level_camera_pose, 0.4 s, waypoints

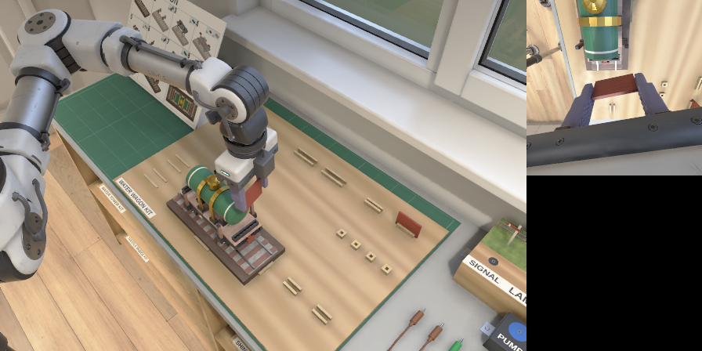R -51 612 495, 0 100 0, 59 0 81, 55. Base. Camera 817, -4 75 66, 100 5 0
R487653374500600500559500581055 B500500500

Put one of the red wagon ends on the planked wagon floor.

R482668372500600500574500567052
